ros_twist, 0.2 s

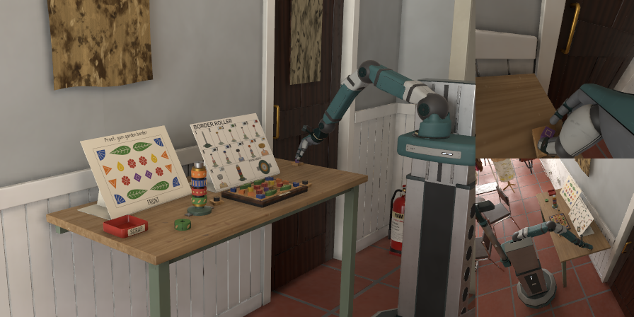R -80 -707 40, 33 -35 -88, -73 -69 0, 15, tips 15 26 125, 15 68 126, 7 43 74. Base. Camera 2225 873 674, -74 -63 -23, -65 76 0

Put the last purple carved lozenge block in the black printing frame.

twist: {linear: {x: 0.004, y: -0.002, z: -0.040}, angular: {x: 0.00, y: 0.00, z: 0.00}}
gripper: {position: 0.015}
thumb: {thumb_x: 0.000, thumb_y: 0.000, thumb_z: 0.000}
index: {index_x: 0.000, index_y: 0.000, index_z: 0.000}
middle: {middle_x: 0.000, middle_y: 0.000, middle_z: 0.000}
cmd_vel: {linear: {x: 0.000, y: 0.000}, angular: {z: 0.00}}
